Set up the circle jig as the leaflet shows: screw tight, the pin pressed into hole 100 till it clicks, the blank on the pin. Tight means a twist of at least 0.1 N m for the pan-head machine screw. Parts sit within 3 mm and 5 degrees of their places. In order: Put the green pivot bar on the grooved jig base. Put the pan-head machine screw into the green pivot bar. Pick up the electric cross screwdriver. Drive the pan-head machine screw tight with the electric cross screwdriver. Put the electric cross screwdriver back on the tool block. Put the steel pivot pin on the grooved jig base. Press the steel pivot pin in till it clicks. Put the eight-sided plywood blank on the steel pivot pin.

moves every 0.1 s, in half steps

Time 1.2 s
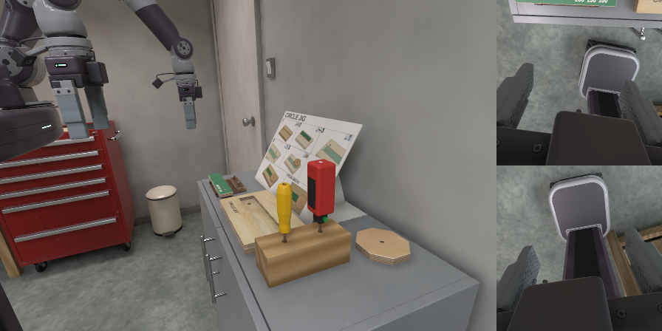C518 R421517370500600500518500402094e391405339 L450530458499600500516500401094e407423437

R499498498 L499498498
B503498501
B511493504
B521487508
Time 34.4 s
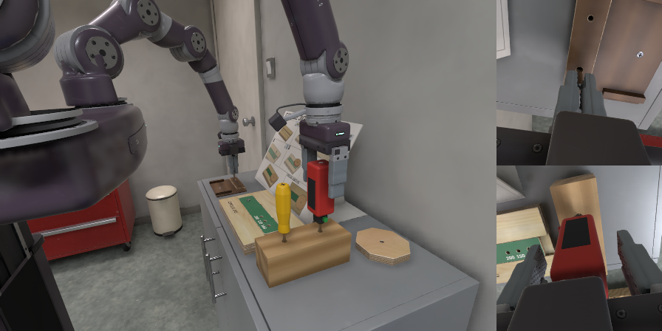C518 R531549365501600501532501405078e497435340 L480581484500600501405501469007e456466451

R503396496 L513446445
R512404493500500500500 L522470412
R544452485502500499500 L530488397
R575510475504500498500 L531496391
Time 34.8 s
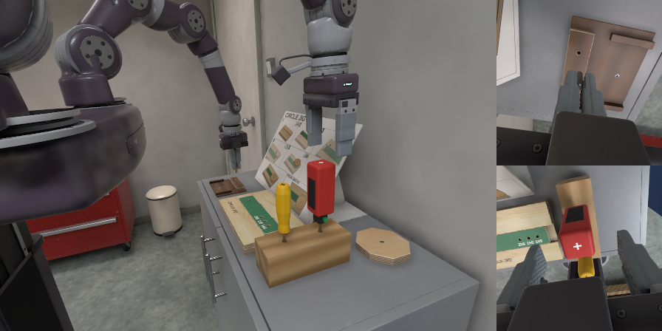C518 R535532364502600502532501405078e493426335 L484574468500600501405500469007e460456442

R589546471503502496500 L533500390
R592558472504502495500 L530502390
R584564474503500494500 L528502389
R575572475503500494500 L528500389
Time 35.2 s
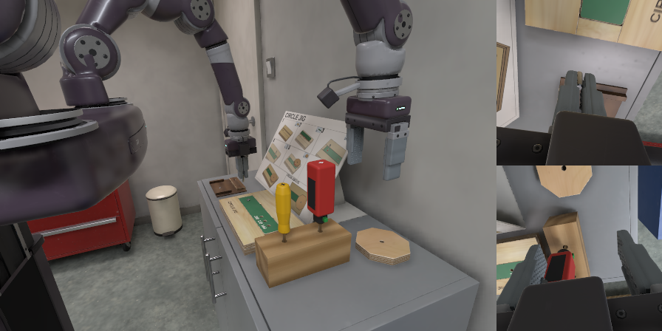C518 R555544359504600504532503405078e506439333 L491574445500600501405500469007e467453429

R562582480505502493500 L528500389
R552592483505502493500 L529500391
R544600485503500494500 L529500391497500499500
R539602488503500494500 L530500390
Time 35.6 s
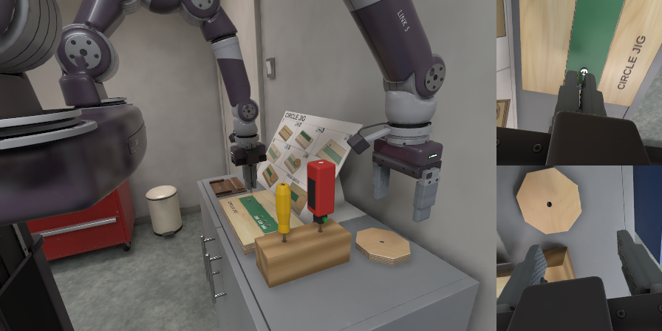C518 R566563355507600507531505405078e515458332 L497574423500600501405500469007e473452414

R534596491505502493500 L529502391
R529588491 L529502391
R521570493504500495500 L527500396
R513548495 L525500404
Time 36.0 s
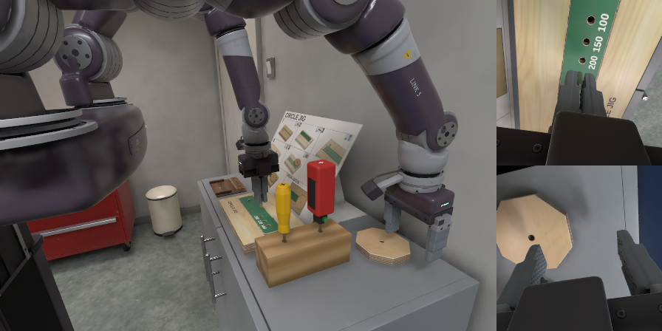C518 R573581354509599510531506405078e519476330 L503575400500600502405500469007e477453398

R507524496 L520500425
L512500448
R498500501 L506500474
hold
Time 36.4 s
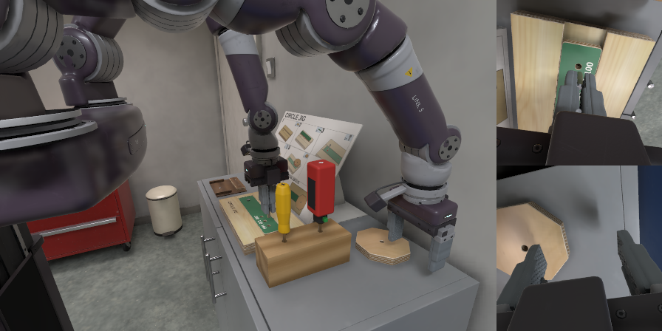C518 R574585353510599510531507405078e520480330 L506575388500600501405500469007e478454390

R496498502499500498500 L499498498
hold
R497498499
hold
hold
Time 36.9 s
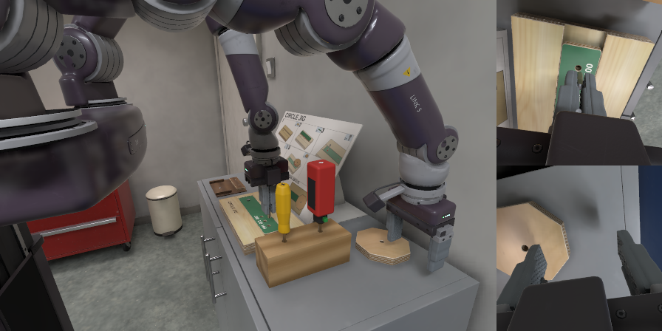C518 R574585353511599510531506405078e520480330 L506575388500600501405500469007e478454389

L496500502
R498496501
hold
L498498501
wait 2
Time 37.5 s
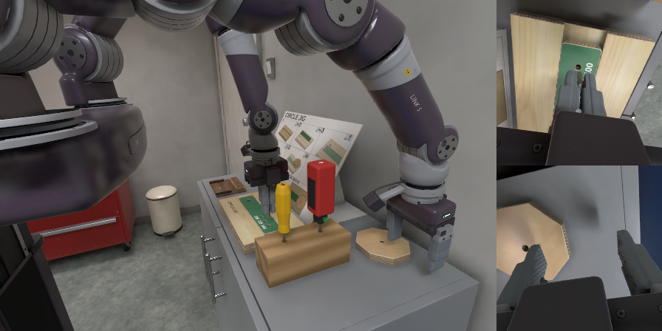C518 R574585354511599510531506405078e520480330 L506575388500600501405500469007e478454390

R498498501500500500460 L497506504
R498498501500500500460 L497512506
R497498499500500500460 L497516506
R497498499500500500462 L496516505
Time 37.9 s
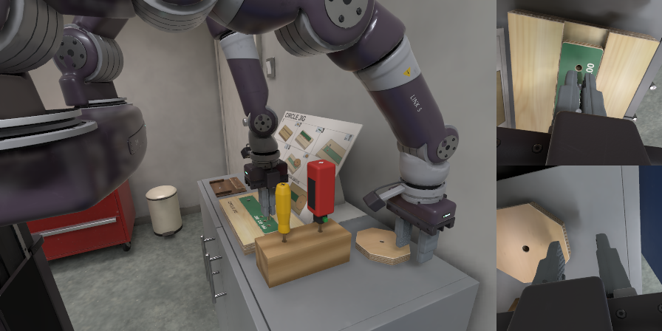C518 R574585354511599510531506405021e520480330 L506578389500600500405500469007e479456390

L497514504
L498514501
L498512501
L498510501
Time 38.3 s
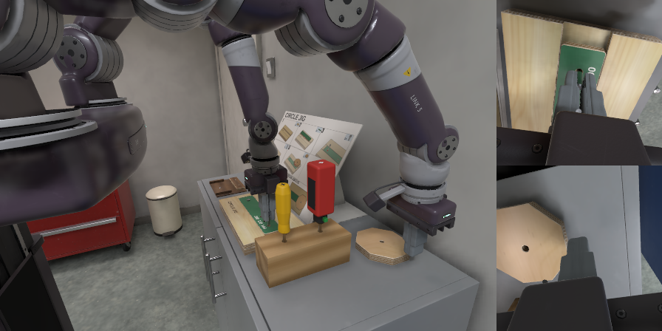C518 R574585354510599510531506405000e520480330 L506581390500600501405500469007e480459391

L497506499
L499502498
hold
hold
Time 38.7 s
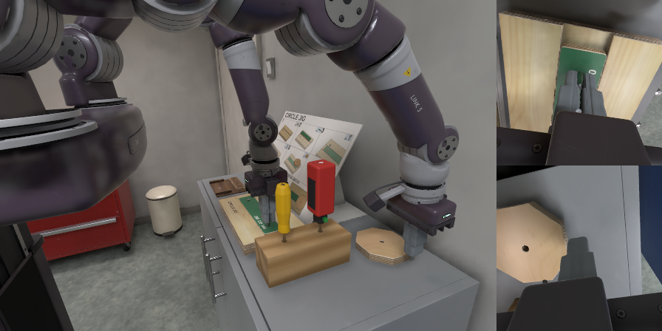C518 R574585354510599510531506405000e520480330 L506582390500600501405500469007e480460390

L499498503
L496500502
hold
L496500500500500500500
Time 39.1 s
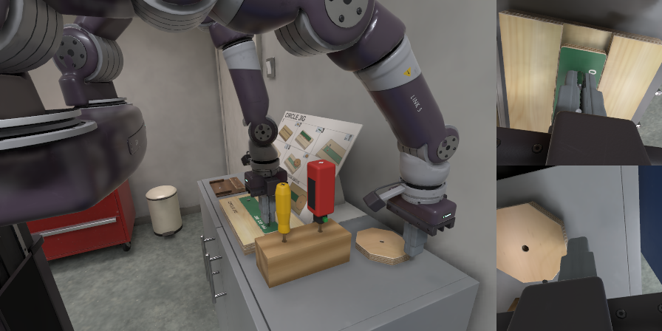C518 R574585353510599510531506405000e520480330 L506582390500600500405500469007e480460391

L497500499
L497502499
L497504499
L498506501
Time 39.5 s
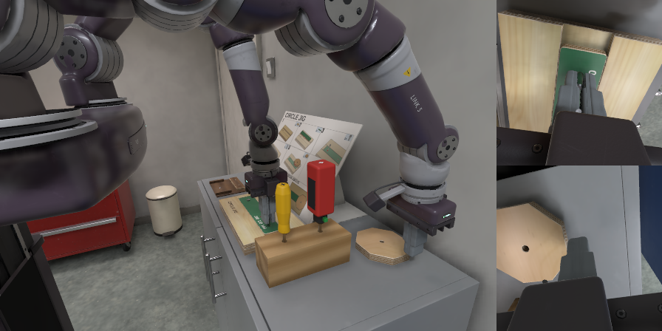C518 R574585354510599510531506405000e520480330 L506583390500600500405500469007e481460391

hold
hold
hold
L498502501500500500511
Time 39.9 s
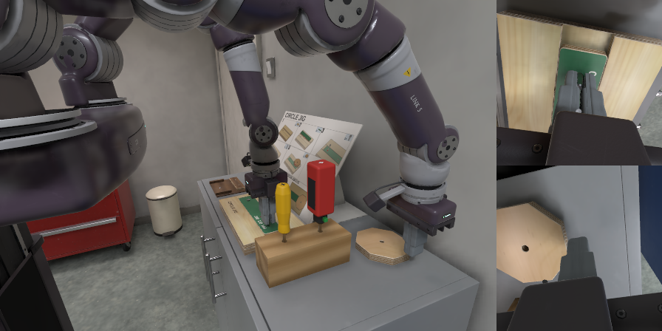C518 R574585354510599510531506405000e520480330 L506583390500600500405500469007e481461391

hold
hold
hold
L497496499
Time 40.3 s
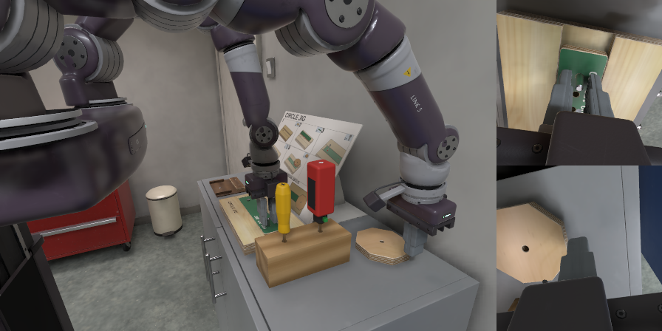C518 R574585354510599510531506405000e520480330 L506584390500600500405500469018e481461391

L497490499
L497482499
L497480499
L499482498
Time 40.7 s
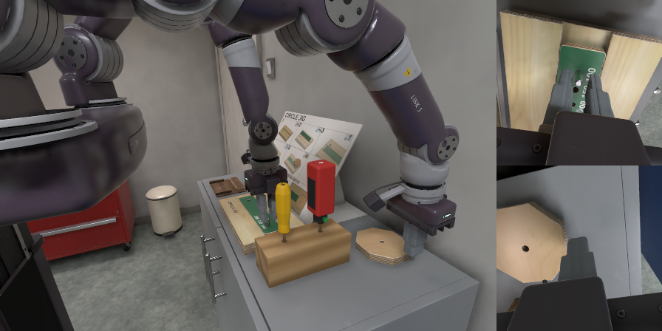C518 R574585354510599510531506405000e520480330 L506581390500600500405500469018e480459391

L499488498
hold
L498498501
hold
L498498501500498500482
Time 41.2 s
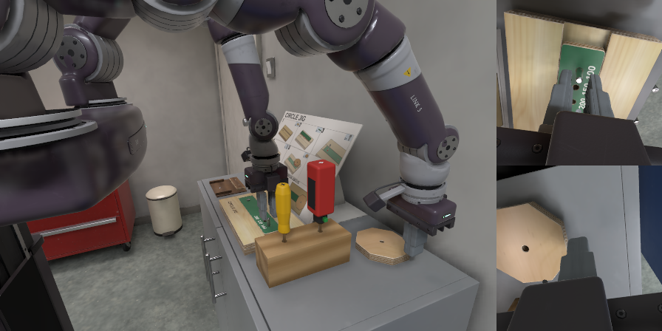C518 R574585354510599510531506405000e520480330 L506580389500600500405500469018e480458391

hold
hold
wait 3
L497500499
L497504499
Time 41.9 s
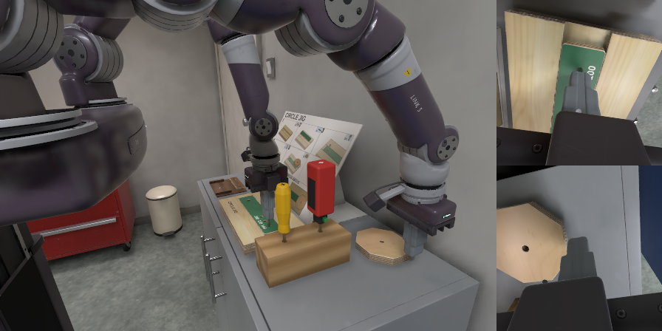C518 R574585354510599510531506405000e520480330 L506580389500600500405500468000e480458391

L498506501
L498508501
L498508501
L496510500
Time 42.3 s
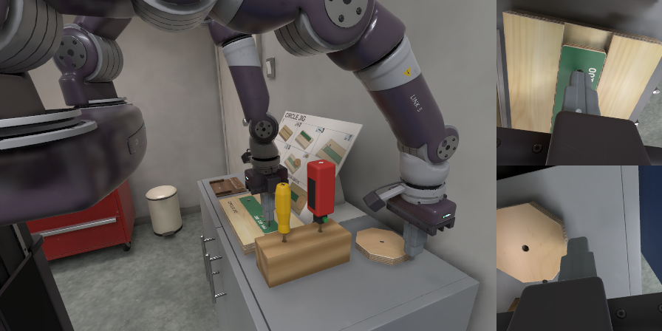C518 R574585354511599510531506405000e520480330 L506581389500600500405500468000e480459391

L496512500
R498498501 L496514500
L498514501
L498512501
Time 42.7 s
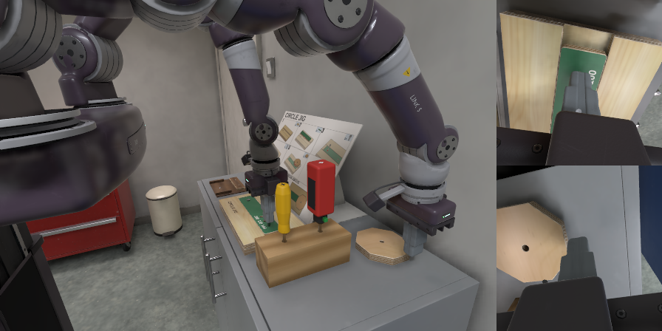C518 R574585354511599510531506405000e520480330 L506582389500600500405500468000e481460391

L496512502
hold
hold
L498492501
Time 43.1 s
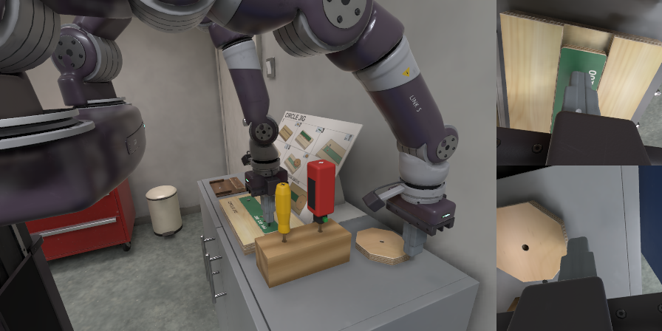C518 R574584353511599510531506405000e520480330 L506582389500600500405500468000e481460391

L500470500
L516450500
L530444501
L548456503
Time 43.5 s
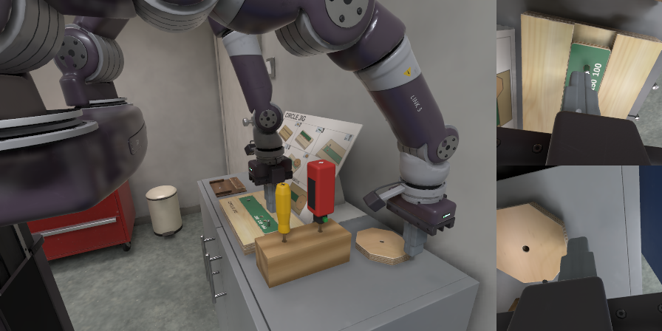C518 R574585354510599510531506405000e520480330 L510574390500600500405500468000e479454391

L564470504
L569478505
L569478505
L569480501
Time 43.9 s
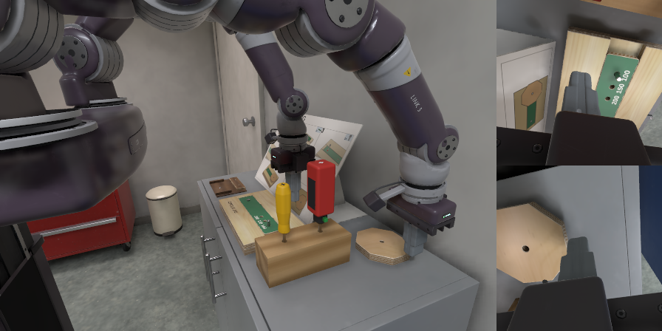C518 R574585354510599510531506405000e520480330 L524568391499600500405499468000e483455392

L568482499
L567484493499502498500
L568488487498500496500
L568492483501492493500
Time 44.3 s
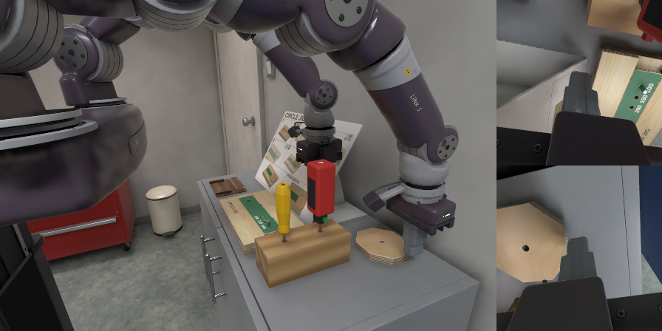C518 R574584354511599510531506405000e520480330 L539565389500600500405500468000e488461391

L566496479504482486500
L564506479505476479500
L561516482504474477500
L554530491504472477500
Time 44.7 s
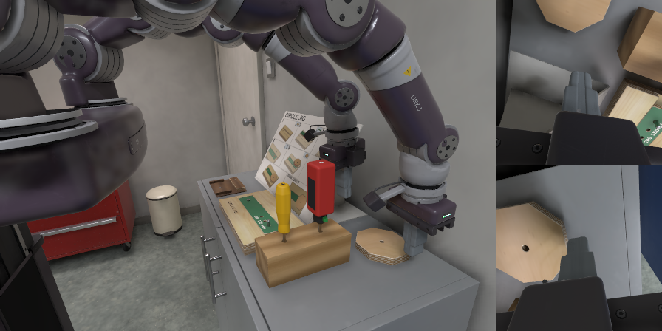C518 R574584354511599510531506405000e520480330 L554567385511599504412511454000e490470388

L546544500505472477500
L534554508505472477500
L527556512504474477500
L517550511502482483500
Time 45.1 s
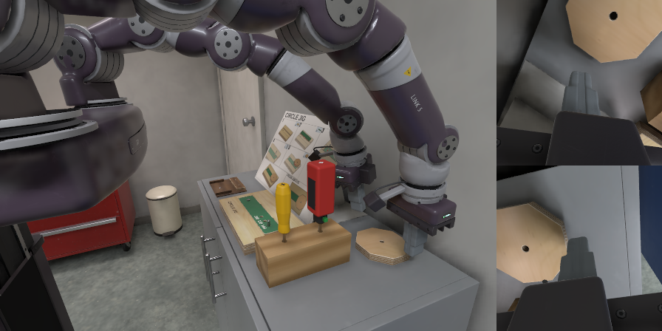C518 R574585354511599510531506405000e520480330 L562578386524596511426525438000e491482386

L509538509
L503522505
L499506503501500497500
hold
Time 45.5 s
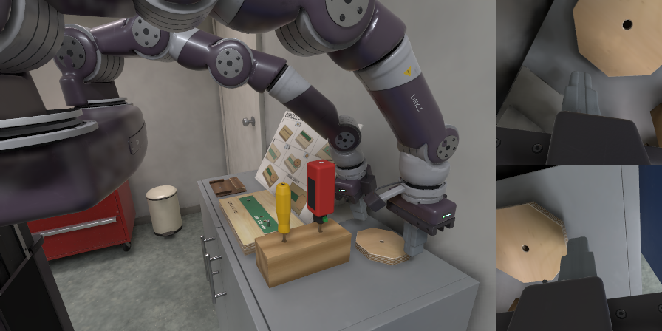C518 R574585354510599510531506405000e520480330 L564583387527595512429528436000e491489386

hold
hold
hold
R495510503 L498510505
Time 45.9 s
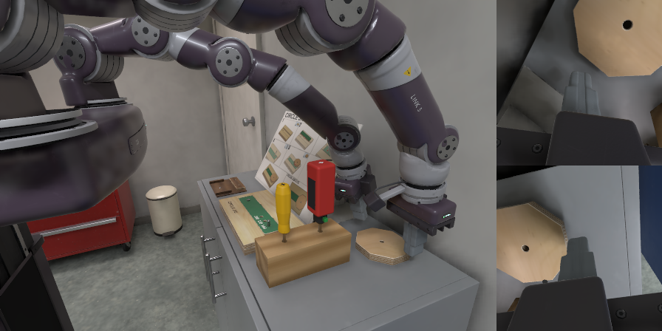C518 R574585354511599510531506405000e520480330 L564583387528595512429529436000e491488386

R494522506 L499522510
R494526506 L500526509497500499500
R497526506 L500526504
R496526505 L498526501
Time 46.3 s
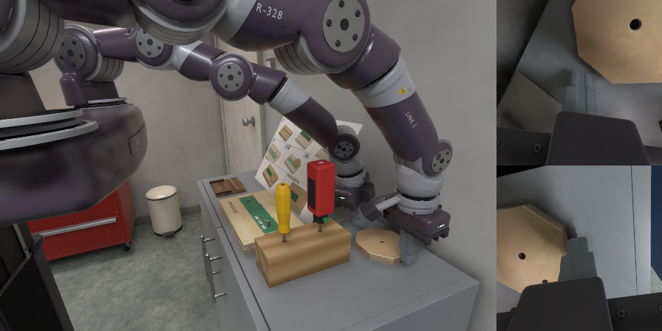C518 R573591355510599510531506405000e519486331 L565589389528595511429528435000e491495387

R496524505 L498524496
R494512506 L499512494
R494502510 L500502491
R494498510 L500498491
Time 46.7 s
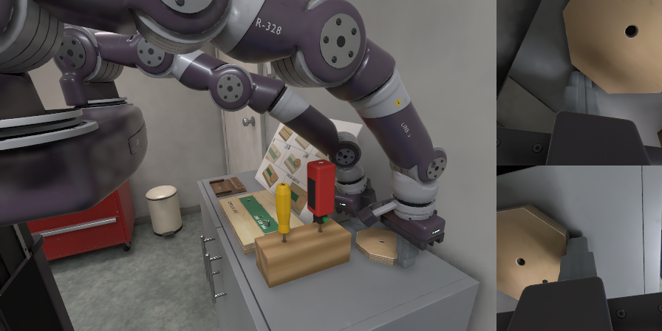C518 R573594356510599510531506405000e519489331 L565592387528595511429528436000e490500387

R493498508 L498498492
R495498507 L499498494
hold
hold
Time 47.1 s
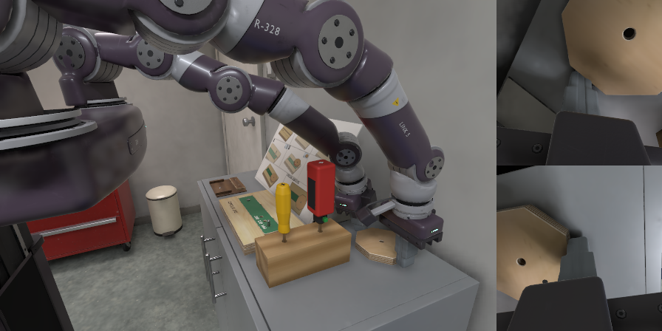C518 R573594356511599509531505405000e518489332 L565592387528595512429528436000e490501386

R495484507 L501484493
R494470510 L500470491
R494456510 L501454490
R493448508503500501500 L499446489
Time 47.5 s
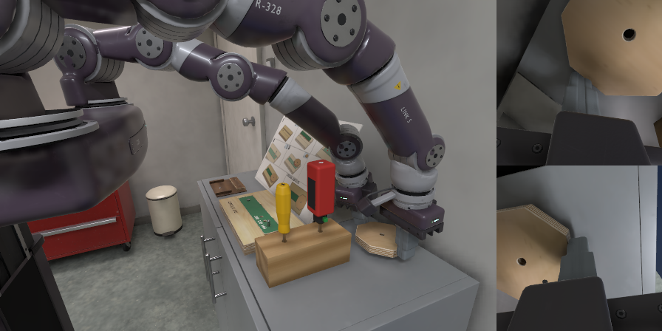C518 R573589357511599509530505405000e519484332 L565588387527595512429529436000e491495386

R495434507 L501430490
R495420507 L501418490
R496412509 L501410490
R494408510 L500406491
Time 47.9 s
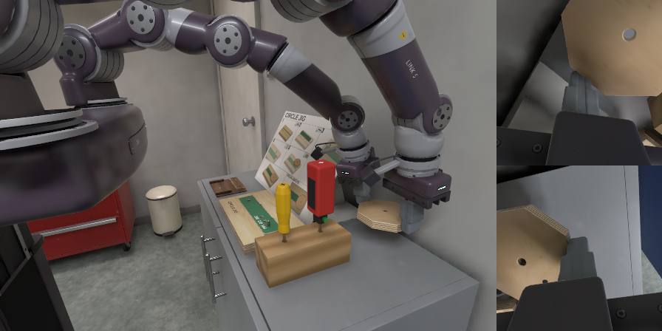C518 R573572357511599509530505405000e518469332 L565570387528595512429529436000e491479386

R493408508 L501406490
R493408508503500501500 L501406490
R493408508 L501406490
R493408508 L501406490497502499500
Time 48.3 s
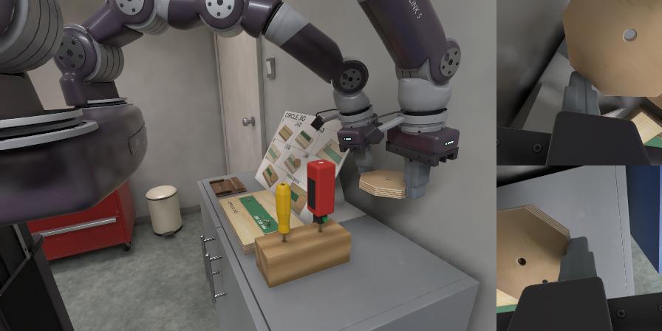C518 R572553356512599509530505405000e515454331 L565551387528595513429529436000e489464386

R493408508503502501500 L502406492497504499500
R487408509503508501500 L502406492497508499500
R470412512504514503500 L494410497497516499500
R452422517504518503500e464428501 L478420501497522499500e489468506
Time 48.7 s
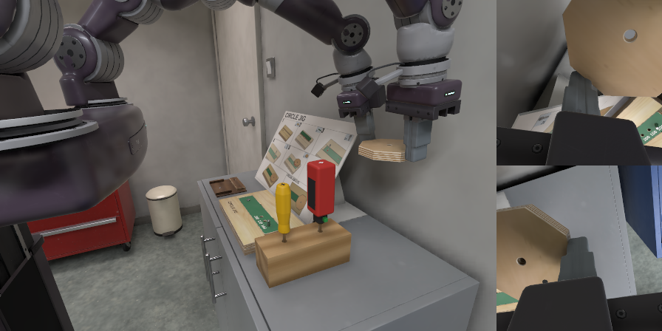C518 R569535357512599508522505403000e509441329 L564533388528595511424529442000e486451387

R429442525503522501500 L456442508497524499500
R410466531503522501500e473462508 L437464514496524497500e458426519
R400484534504522503500e446456514 L429482516497522499500
R401490536503522501500e447460516 L427490517497522499500
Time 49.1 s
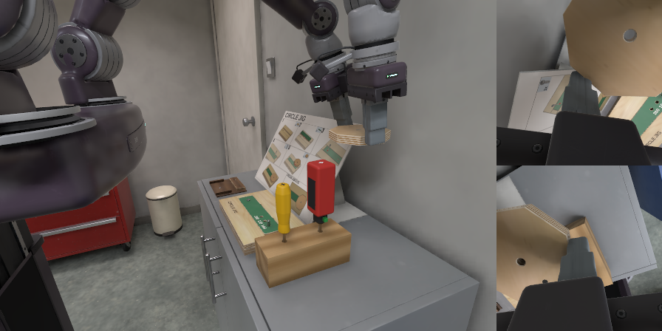C518 R554529360513599506507505400000e498428331 L553527392530595506416529453000e476437391

R403494535503522501500e451464518 L428496515497524499500
R403496535503522501500e450470516 L425500514498524501500
R404494537504520500500e450474516 L425498514498524501500
R402496538504520500500e450478516 L424500515498524501500
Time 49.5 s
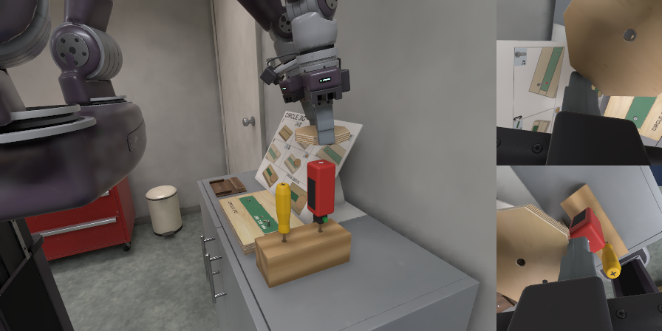C518 R531529366514599503489505401000e487421335 L537527398532595500409530470000e467429395

R402494538504522500500e451480518 L423498513499522503500
R405496539504522500500e451482518 L423500513497522504500
R408500540504522500500e453488519 L423506513497524504500
R411508538504520500500e458494523 L424514512499524503500
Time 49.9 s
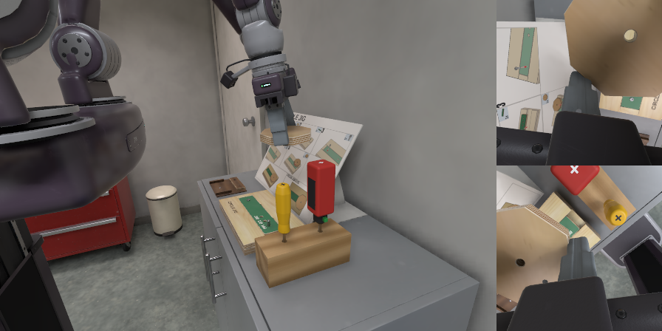C518 R510530372514599500472504404000e476417339 L522528402531595495406530486000e457424399

R424530535506520499500 L436536508499522503500
R440552531506520499500 L451560502497522504500
R465570524504518500500 L471578498497520504500
R485580518504514500500 L486586492497516504500
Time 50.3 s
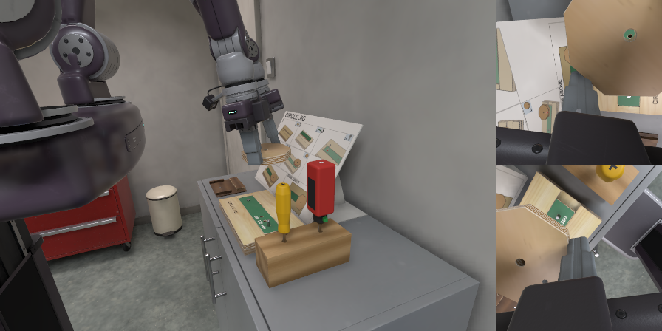C518 R499540376514599498459504409000e473422348 L515538404530595491405530499000e455429402

R498584513505508497500 L492590490499510503500
R501584511 L490590490499504503500
R503580510 L488588491
R503578510 L488586491
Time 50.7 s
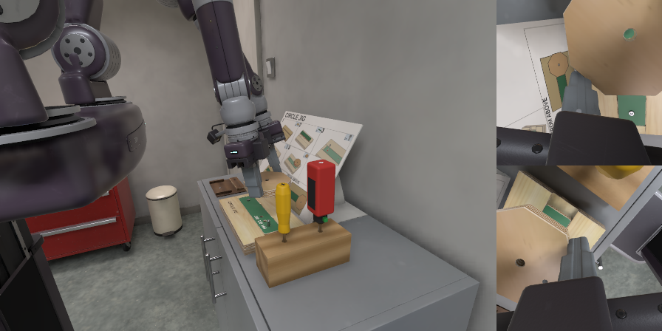C518 R498562376514599498456504410000e477437355 L515559404529595490404529503000e461444403

R504576511 L488582491
R504568511 L489576492
R505552513 L489560492
R506536511 L488542491
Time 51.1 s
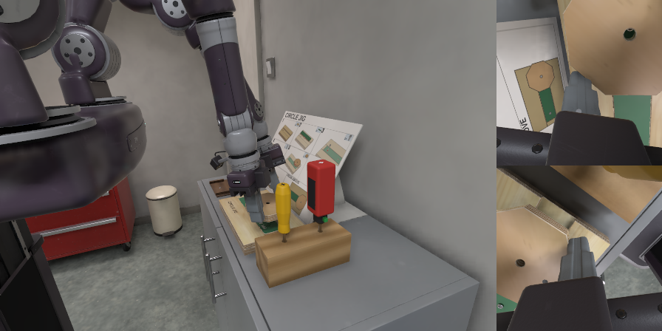C518 R498575376514599498456504411000e479451359 L515573404529595490404529503000e463458403

R506516511 L490522490
R504500511
hold
hold
